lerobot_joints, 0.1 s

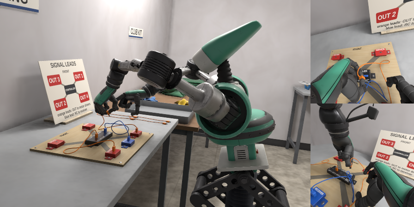R joints 131 47 -112 128 -131 40 -76, 509 18 107, 14 52 -84, 96 16 25, 37, tips 15 11 113, 15 83 114, 7 43 74, -10 40 66, -22 39 59. L joints 140 38 -116 100 101 -72 89, 553 96 105, -22 -33 -92, -84 -41 35, 0, tips 16 -37 106, 19 -55 109, 7 -45 62, -10 -43 56, -22 -42 50. Torso joints 158. Base. Camera 45 1324 419, 24 -95 -19, -96 -26 8
{"right_j1.pos": 131.3, "right_j2.pos": 47.3, "right_j3.pos": -111.9, "right_j4.pos": 127.6, "right_j5.pos": -130.9, "right_j6.pos": 40.4, "right_j7.pos": -76.1, "right_grip.pos": 38, "right_thumb_x.pos": 14.7, "right_thumb_y.pos": 11.1, "right_thumb_z.pos": 112.9, "right_index_x.pos": 15.0, "right_index_y.pos": 82.9, "right_index_z.pos": 114.3, "right_middle_x.pos": 6.6, "right_middle_y.pos": 43.2, "right_middle_z.pos": 74.2, "right_ring_x.pos": -10.0, "right_ring_y.pos": 40.3, "right_ring_z.pos": 65.8, "right_little_x.pos": -21.6, "right_little_y.pos": 39.4, "right_little_z.pos": 59.2, "left_j1.pos": 139.6, "left_j2.pos": 38.0, "left_j3.pos": -116.0, "left_j4.pos": 99.8, "left_j5.pos": 101.3, "left_j6.pos": -71.5, "left_j7.pos": 88.8, "left_grip.pos": 0, "left_thumb_x.pos": 16.5, "left_thumb_y.pos": -36.7, "left_thumb_z.pos": 106.1, "left_index_x.pos": 18.9, "left_index_y.pos": -54.9, "left_index_z.pos": 108.6, "left_middle_x.pos": 6.5, "left_middle_y.pos": -45.0, "left_middle_z.pos": 62.3, "left_ring_x.pos": -10.0, "left_ring_y.pos": -43.2, "left_ring_z.pos": 55.6, "left_little_x.pos": -21.9, "left_little_y.pos": -41.8, "left_little_z.pos": 50.4, "t1.pos": 158.1, "forward.pos": 0.0, "left.pos": 0.0, "turn_left.pos": 0.0}

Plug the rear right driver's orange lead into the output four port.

{"right_j1.pos": 132.6, "right_j2.pos": 43.7, "right_j3.pos": -114.4, "right_j4.pos": 123.1, "right_j5.pos": -124.9, "right_j6.pos": 33.5, "right_j7.pos": -87.9, "right_grip.pos": 39, "right_thumb_x.pos": 14.7, "right_thumb_y.pos": 11.1, "right_thumb_z.pos": 112.9, "right_index_x.pos": 15.4, "right_index_y.pos": 83.1, "right_index_z.pos": 113.6, "right_middle_x.pos": 6.6, "right_middle_y.pos": 43.1, "right_middle_z.pos": 73.7, "right_ring_x.pos": -10.1, "right_ring_y.pos": 40.3, "right_ring_z.pos": 65.9, "right_little_x.pos": -21.4, "right_little_y.pos": 39.5, "right_little_z.pos": 59.2, "left_j1.pos": 140.7, "left_j2.pos": 40.9, "left_j3.pos": -117.7, "left_j4.pos": 103.5, "left_j5.pos": 94.9, "left_j6.pos": -68.6, "left_j7.pos": 83.3, "left_grip.pos": 1, "left_thumb_x.pos": 21.4, "left_thumb_y.pos": -57.7, "left_thumb_z.pos": 91.9, "left_index_x.pos": 24.0, "left_index_y.pos": -33.0, "left_index_z.pos": 90.5, "left_middle_x.pos": 6.5, "left_middle_y.pos": -45.0, "left_middle_z.pos": 62.2, "left_ring_x.pos": -10.1, "left_ring_y.pos": -43.4, "left_ring_z.pos": 55.5, "left_little_x.pos": -21.6, "left_little_y.pos": -41.8, "left_little_z.pos": 50.3, "t1.pos": 158.3, "forward.pos": 0.0, "left.pos": 0.0, "turn_left.pos": 0.0}
